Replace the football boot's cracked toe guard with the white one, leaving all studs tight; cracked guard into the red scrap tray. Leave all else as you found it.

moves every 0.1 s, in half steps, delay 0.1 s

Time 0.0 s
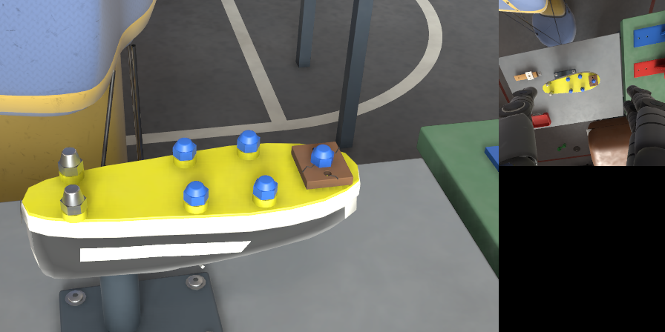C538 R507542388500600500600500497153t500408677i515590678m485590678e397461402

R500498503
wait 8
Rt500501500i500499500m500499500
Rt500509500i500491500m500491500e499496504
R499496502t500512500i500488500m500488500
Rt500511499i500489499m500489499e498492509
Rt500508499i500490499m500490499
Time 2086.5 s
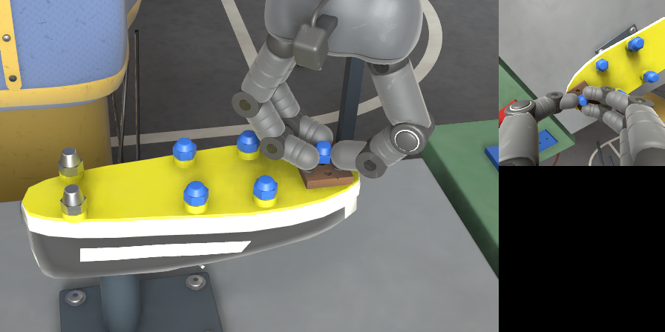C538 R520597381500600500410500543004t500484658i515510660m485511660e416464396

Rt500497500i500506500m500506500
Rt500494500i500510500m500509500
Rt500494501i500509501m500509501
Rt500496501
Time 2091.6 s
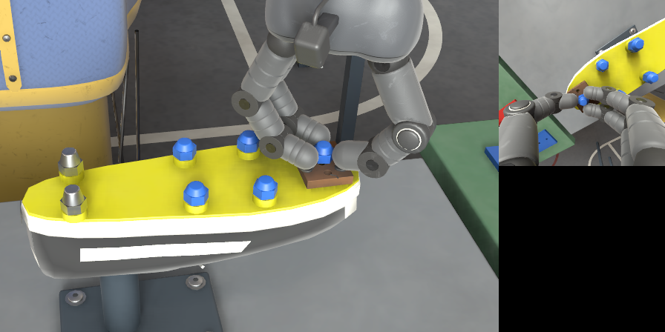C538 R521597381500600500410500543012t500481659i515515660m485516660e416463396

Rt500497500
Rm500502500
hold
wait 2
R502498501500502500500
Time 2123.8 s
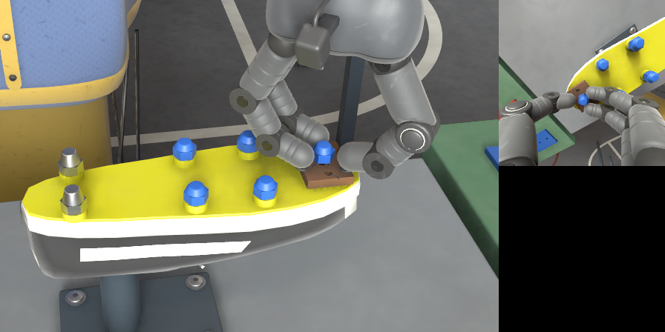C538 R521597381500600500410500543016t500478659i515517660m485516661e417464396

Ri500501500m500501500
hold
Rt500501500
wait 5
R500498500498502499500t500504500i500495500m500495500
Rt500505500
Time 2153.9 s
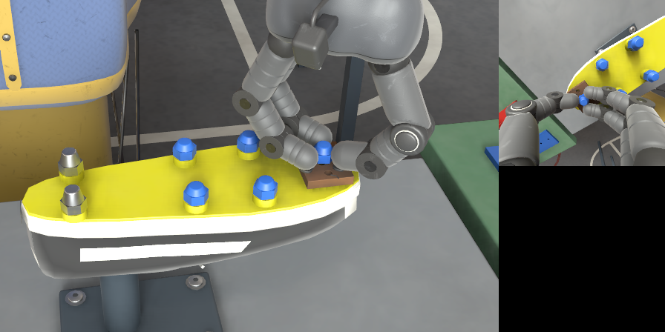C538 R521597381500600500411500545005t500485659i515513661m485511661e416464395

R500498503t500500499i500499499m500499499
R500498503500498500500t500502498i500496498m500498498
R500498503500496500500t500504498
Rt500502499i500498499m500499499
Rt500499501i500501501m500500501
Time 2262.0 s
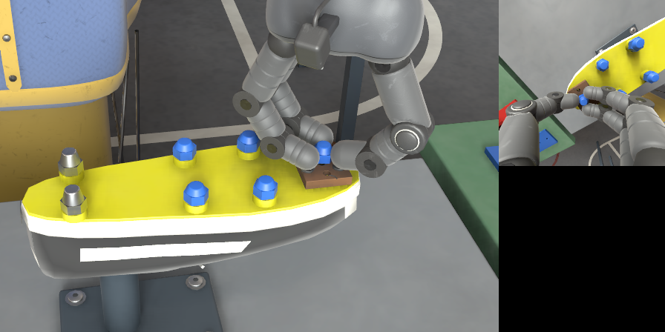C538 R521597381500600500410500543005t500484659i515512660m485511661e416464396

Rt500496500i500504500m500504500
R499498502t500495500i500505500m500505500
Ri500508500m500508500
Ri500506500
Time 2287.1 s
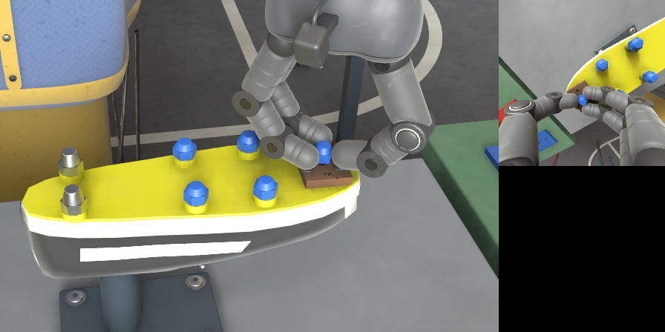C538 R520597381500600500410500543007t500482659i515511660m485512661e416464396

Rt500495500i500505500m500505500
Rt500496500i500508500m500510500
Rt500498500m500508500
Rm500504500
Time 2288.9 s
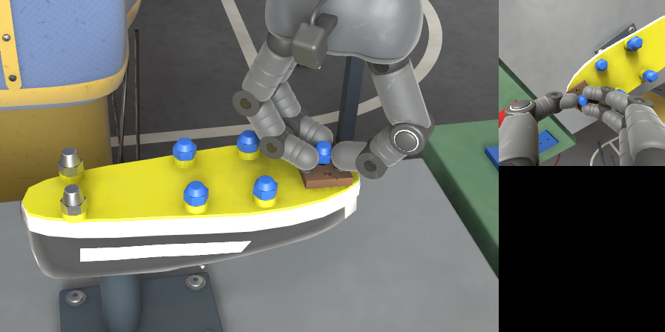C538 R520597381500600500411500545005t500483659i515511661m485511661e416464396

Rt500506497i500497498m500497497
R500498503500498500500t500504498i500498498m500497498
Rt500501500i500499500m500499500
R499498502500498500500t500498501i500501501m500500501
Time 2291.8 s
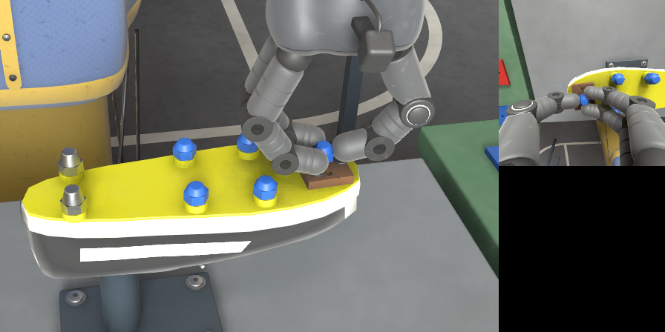C538 R521597381500600500401500483003t500485658i515513660m485510660e417463397

R500496503500416500500e499504494
R498496503500416500500e502498504
R500498503500414500500e502500501
R500496503500416500500e501504496
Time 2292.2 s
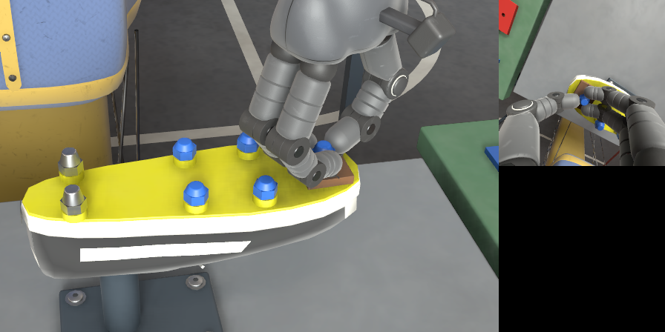C538 R520597382500600500436500423003t500485658i515512660m485510659e417463397

R499496502500416500500e499504494
R499498502500422500500e502500501
R500498503500430500500e501504496
R500496503500450500500
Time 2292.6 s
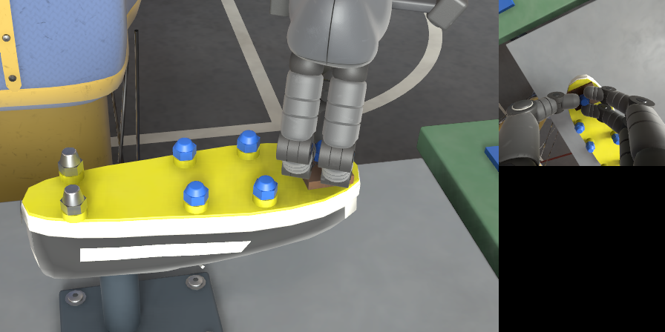C538 R520597382500600500483500401003t500486658i515512660m485510659e416463397

R502492501500474500500e500502500
R502488501e502500501
R502486501500498500500e499498502
R500484503e500496503
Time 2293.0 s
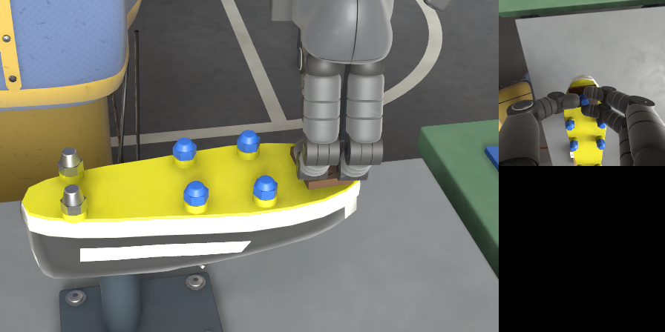C538 R520596382500600500508500400003t500486658i515512660m485510659e416463397

R500484503e499498502
R500486503
R499492502
hold
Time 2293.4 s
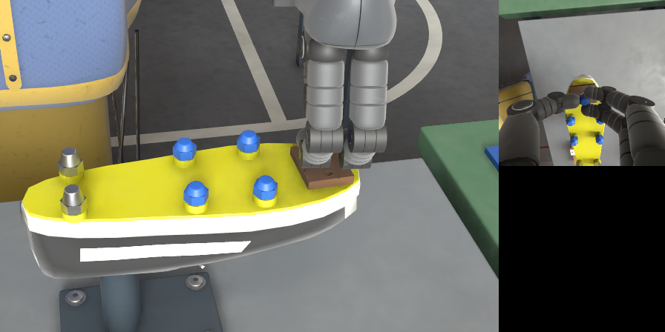C538 R520593382500600500508500400003t500486658i515512660m485510659e415461398

hold
hold
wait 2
R486478502500508500500
R469462501500522500500
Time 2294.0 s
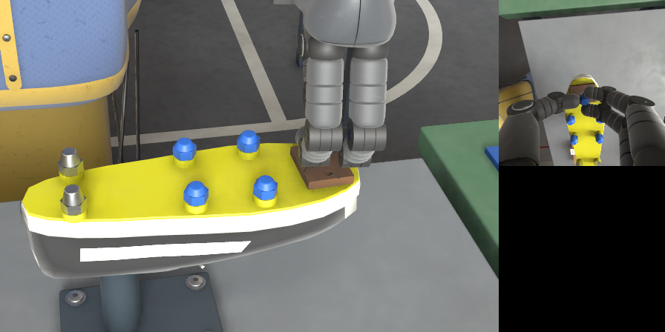C538 R520593382500600500508500400003t500486658i515512660m485510659e415461398

R436466497500544500500
R406482497500562500500
R390492494500572500500
R385494493499576502500i500495497m500497500
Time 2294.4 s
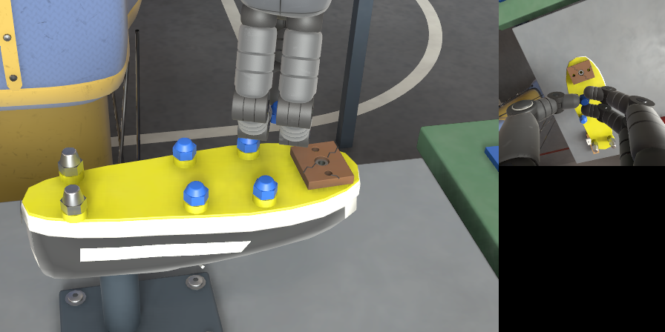C538 R508588381501600500479500402003t500486658i515512660m485510659e401458394

R387496494500578503500
R388498496502578501500e395508462
R387500494502578501500
R388498496500576503500
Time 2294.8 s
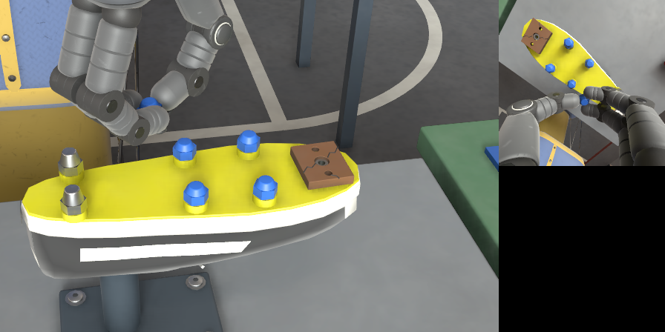C538 R481587379501600500425501434003t500486658i515512660m485509660e372460383

R388496496500578503500
R390496494500578503500e393514487
R390496494500576503500e391512495
R391498495500574503500e393514499
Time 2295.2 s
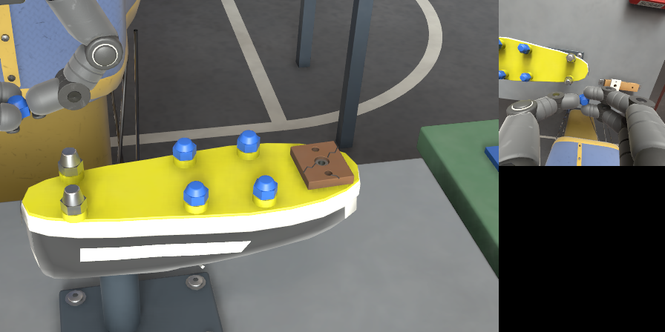C538 R459587378501600500402501479003t500486658i515512660m485509660e354462380

R398520496500570503500e405526491
R410548495500564503500e422538479
R423572495502556501500e437546470
R428580497502550501500
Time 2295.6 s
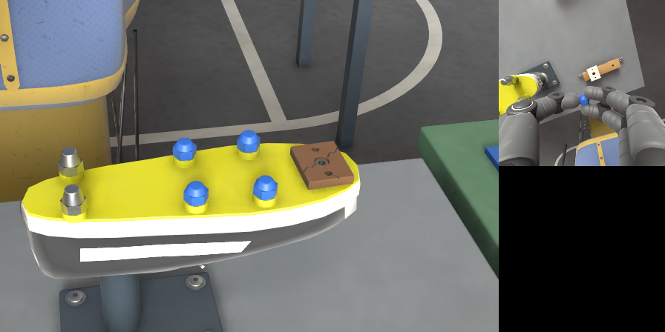C538 R435594377501600500406501535003t500486658i515512660m485509660e330470377

R430584498499550502500
R432584499499548502500
R434584499499546502500e454556471
R440576498499540502500e457550476
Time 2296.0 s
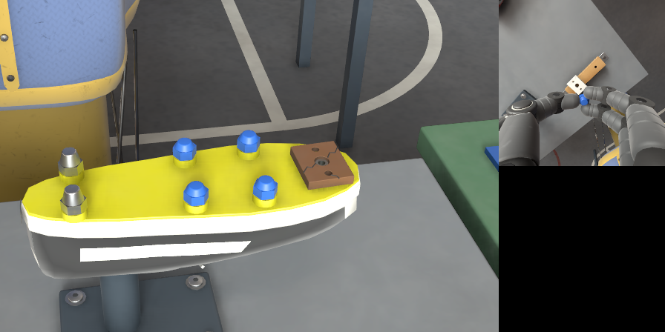C538 R420612376501600500425500566003t500486658i515512660m485509660e319482370

R460560499499528502500e473542479
R479544501500516500500e484532482
R492522501500508500500e492518491
Re495510496
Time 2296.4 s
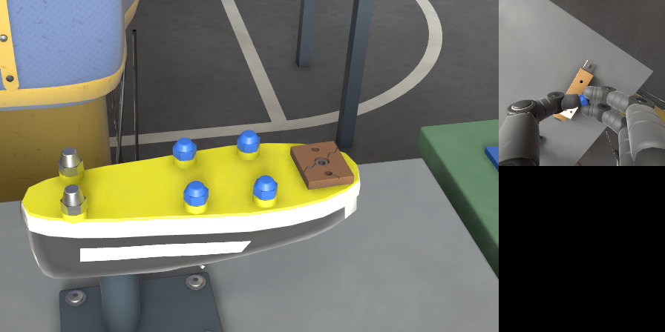C538 R412625375501600500438500579003t500486658i515512660m485509660e316488367

R500498503
hold
hold
hold
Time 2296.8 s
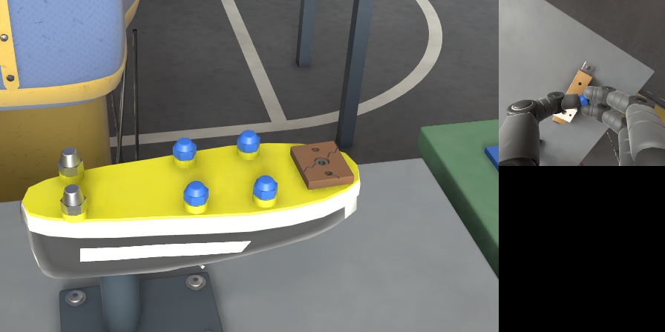C538 R412625375500600500439500579003t500486658i515512660m485509660e315488367

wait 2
R503498502
R505498504
hold
Rt500504499m500497498
hold
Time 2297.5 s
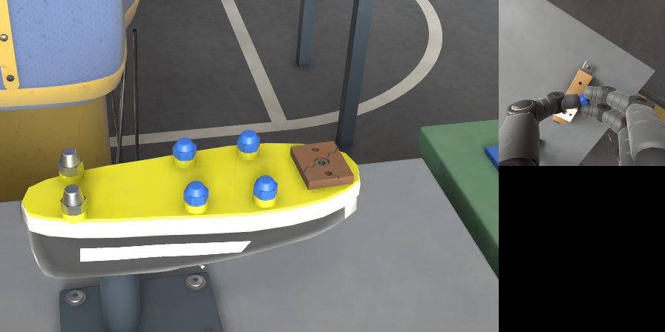C538 R412625375500600500439500579003t500486658i515512660m485509660e316488366

hold
R499510494
R496524486
R494534485
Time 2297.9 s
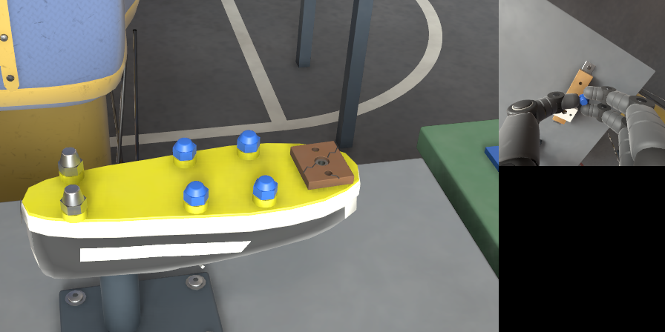C538 R412626375500600500439500579003t500485659i515512660m485509660e316489366

R496534486
R498526493
R500516500
R500508503
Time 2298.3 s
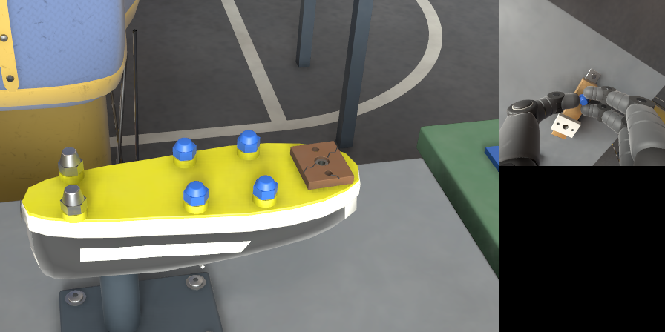C538 R411633372500600500439500579003t500485659i515512660m485509660e316495362

R502502501
hold
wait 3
R502500504
hold
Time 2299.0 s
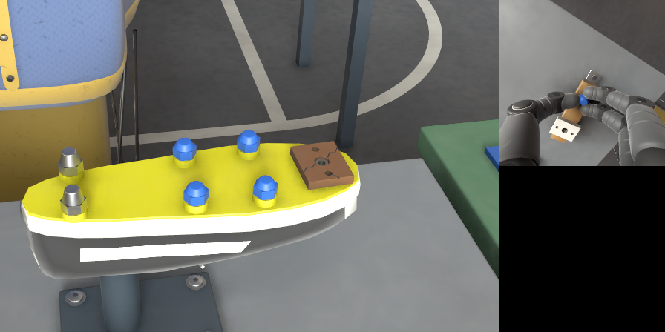C538 R410634371500600500439500579003t500485659i515512660m485509660e316496362

R502500501t500503498i500496498m500498499
Rt500501499i500499499m500499499
Rt500499500i500501500m500501500
Rt500498500i500502500m500502500
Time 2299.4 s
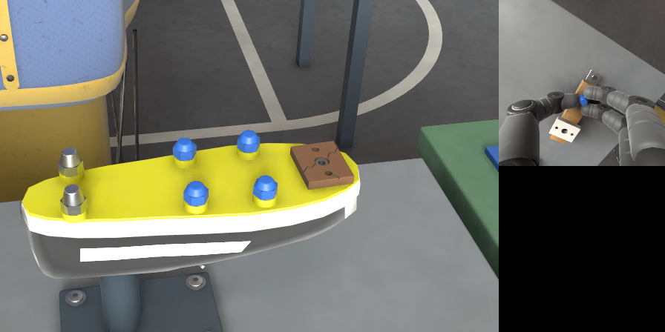C538 R410635372500600500439500579003t500485659i515512660m485509660e316496361

Rt500497500i500503500m500504500
Rt500496500i500504500m500505500
Rt500494500i500508500m500511500
Rt500496500i500507500m500510500
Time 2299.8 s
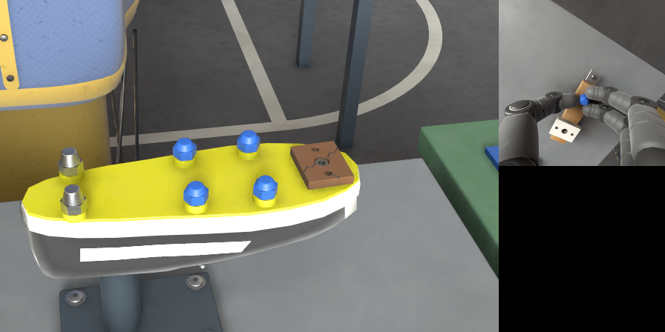C538 R410635371500600500439500579010t500482659i515515660m485513660e316496361

Ri500504500m500506500
Ri500501500m500501500
R502494504
R503474502i500499500e494482513
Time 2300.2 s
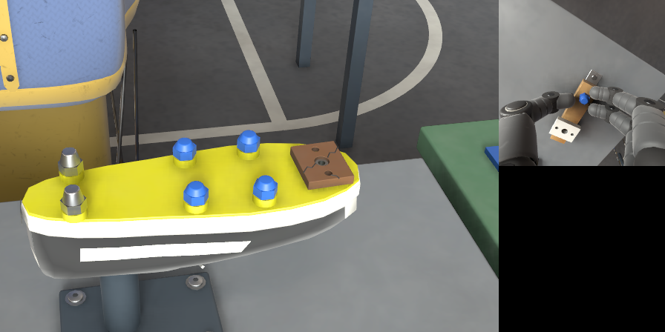C538 R410635371500600500439500579021t500478659i515521660m485521660e316496361

R508450503499504502500
R522426505499512502500
R538410507500518500500t500496500i500504500m500504500
R553406507500526500500t500488500i500513500m500512500e522448530
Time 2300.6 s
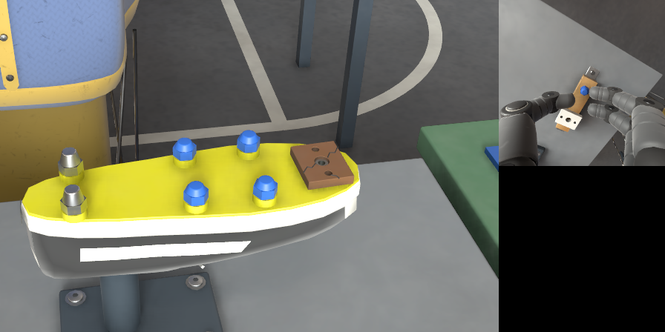C538 R412626372500600499442501581021t500478659i515520660m485521660e317489365

R565410508500532500500t500488500m500512500e537446527
R572412509502536501500e543452524
R572412509502536501500e539456521
R571414508500536500500e541462520
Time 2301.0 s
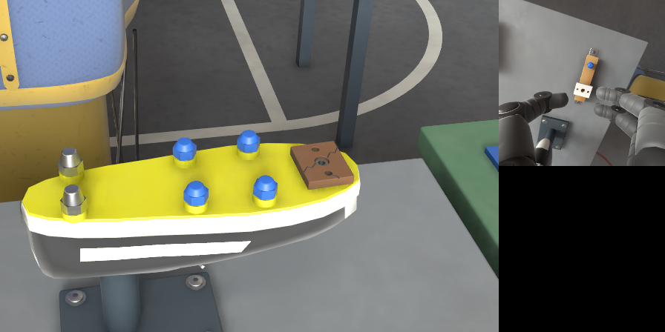C538 R425606373500600499461501592044t500466659i515532660m485532660e324477372

R572418509500538500500e546464519
R584436510501544498500e562474509
R597456510501550498500e577484497
R607476511500554500500
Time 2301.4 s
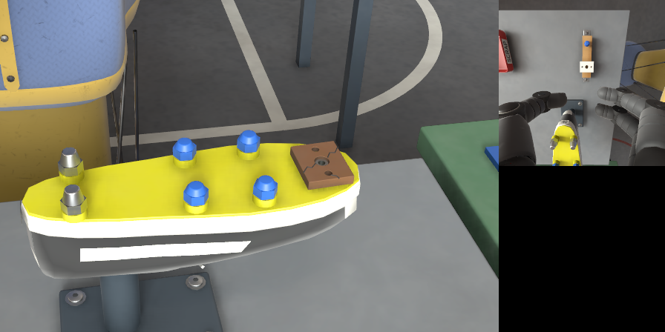C538 R440590374500600500489500599046t500465659i515533660m485533660e336469376

R611492512500556500500
R611498514498558499500e600514480
R610498513498558499500e601514486
R610496513498558499500e600516490
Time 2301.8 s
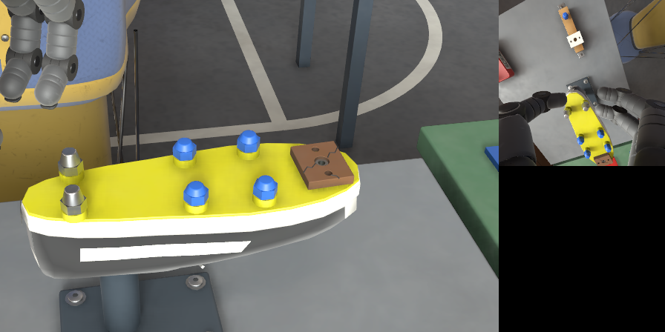C538 R466587376499600500536500593046t500465659i515533660m485533660e363470372

R611498514500558497500e599520492
R610500513500558497500e599522494
R611498512498558499500
R611498512498558499500
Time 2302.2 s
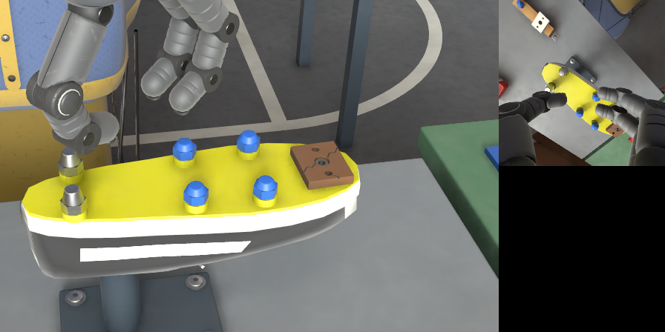C538 R487587378500600500568500574046t500465659i515533660m485533660e380472372

R610500513498556499500
R605500512498554499500e595528512
R595504512498550499500e586526514
R569510509500536497500e562524509
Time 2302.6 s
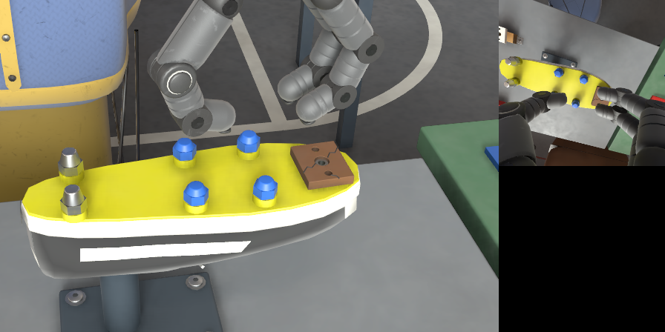C538 R512587381499600500594501535046t500465659i515533660m485533660e407479375

R541514507500522497500e535510510
R516510502498510499500e514494514
R504502501e504488514
Re499492504
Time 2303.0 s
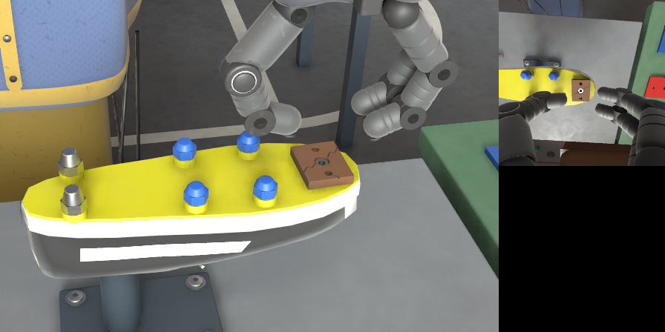C538 R520590381499600500598501521046t500465659i515533660m485533660e413479378

hold
R499500502
hold
hold
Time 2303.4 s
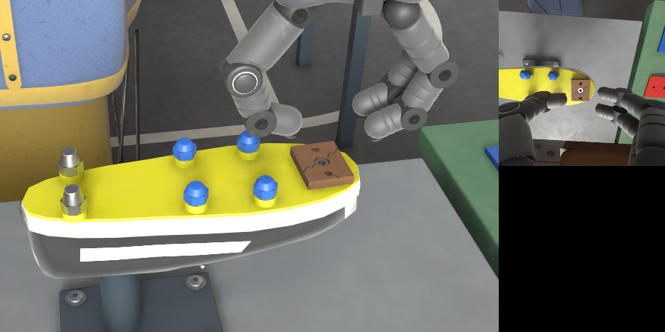C538 R521590381500600500598500521046t500465659i515533660m485533660e413478378

hold
hold
hold
R499498502
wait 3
R498512503500496500500
R498526503500494500500
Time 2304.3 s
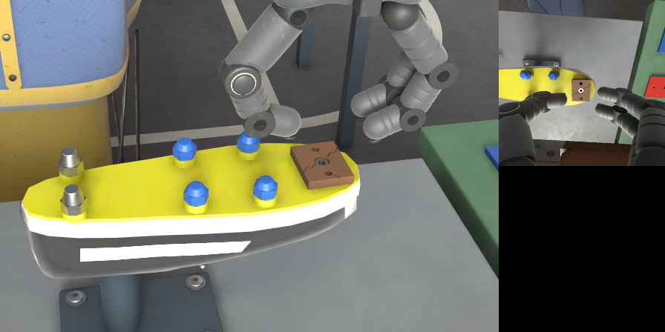C538 R520590381500600500598500521046t500465659i515533660m485533660e412478378

R499532502500494500500
R500530500
R499522502498498499500
R499514504
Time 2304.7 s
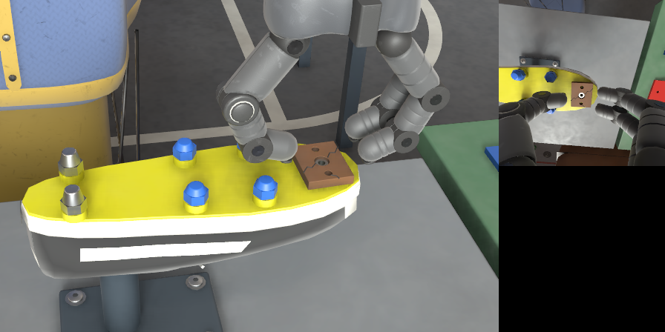C538 R520596381500600500597500525046t500465659i515533660m485533660e413482376

R500506503
R500502503
hold
Rt500503500i500496500m500496500
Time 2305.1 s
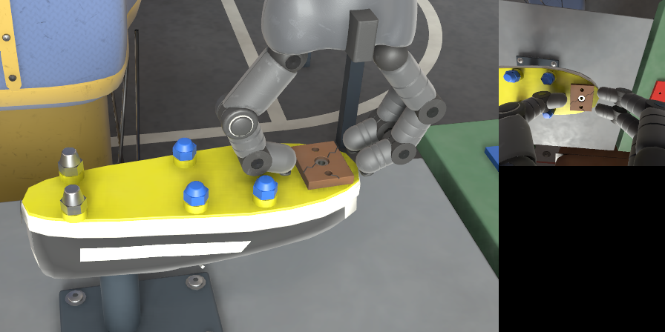C538 R520599381500600499597500525046t500465659i515533660m485533660e413483375

Ri500495500m500495500
Ri500495500m500495500
Rt500506500i500495500m500495500
Ri500495500m500495500
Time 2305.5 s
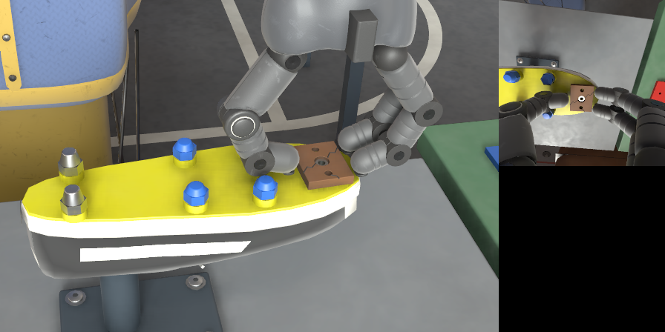C538 R520599381500600499597500525037t500469659i515528660m485528660e413483375

Ri500495500m500495500
Rt500498500i500499500m500499500
Rt500500498i500499499m500499499
Rt500502498i500498499m500498499
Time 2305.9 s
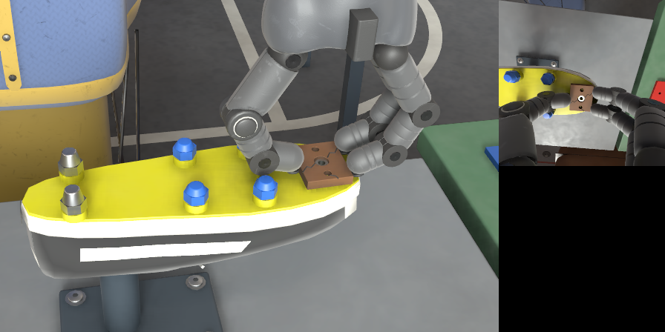C538 R520598381500600499597500525033t500471659i515526660m485525660e413483375

Rt500503499i500497499m500497499
hold
R499496502t500503499i500497499
Ri500497499
R500496503
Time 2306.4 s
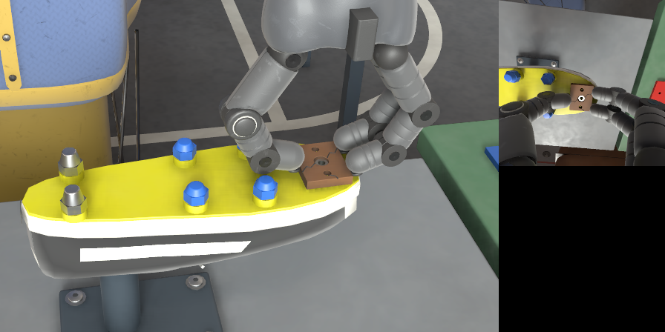C538 R520598381500600499597500525031t500472658i515525660m485525660e413483375

R500494503t500503499i500497499m500497499
R499492502t500504499i500496499m500496499e499496504
R499490502e499494504
R499486502t500505498i500495498m500495498e499494504
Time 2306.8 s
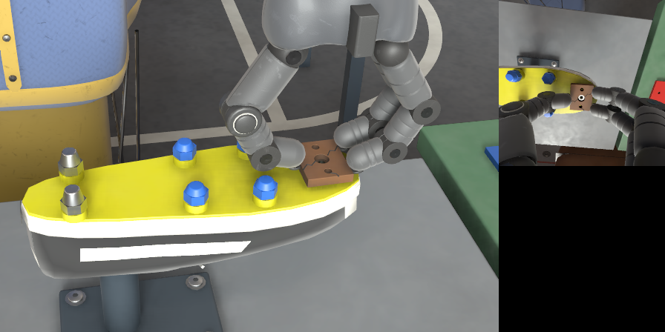C538 R520598381500600499597500525030t500472659i515525660m485525660e413482375

R500482503t500506497i500494498m500494498e498494503
R500480503t500507497m500494498e496494505
R500478503e496492505
R499484502
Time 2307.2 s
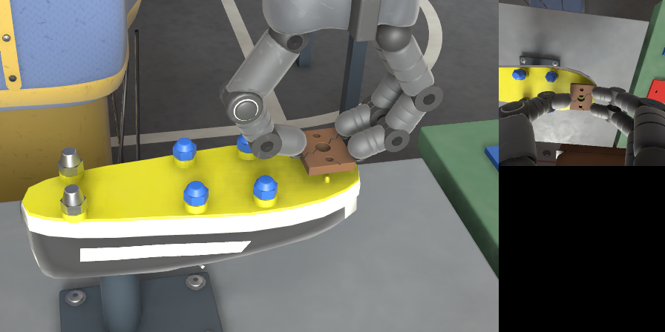C538 R520594381500600499597500525030t500472659i515525660m485524660e412480377

hold
hold
R502498501
hold
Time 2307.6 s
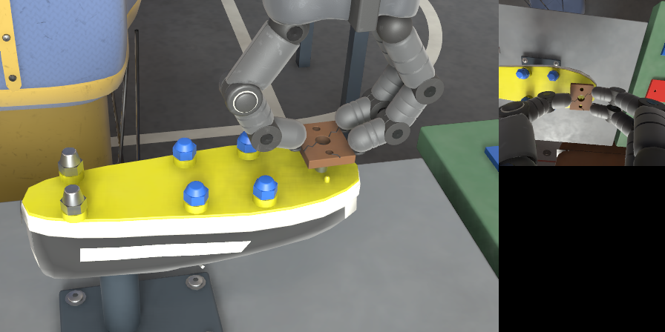C538 R520593381500600499597500525030t500472659i515525660m485524660e412479377

hold
R491482493
R478468480
R456468460
R438480440e438490481
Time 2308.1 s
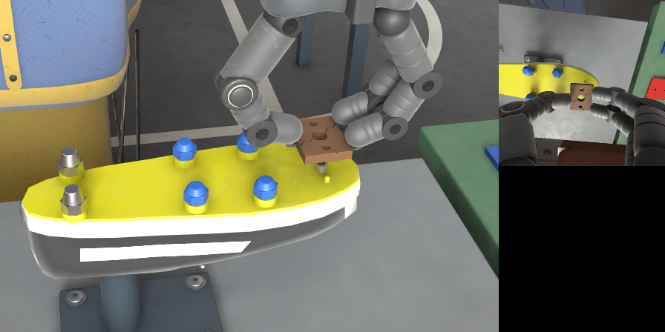C538 R517589378500600499597500525030t500472659i515525660m485524660e407477376

R428490430e431494478
R426494426e432496476
R426496426502502501500e432500476
R426498426e435500479
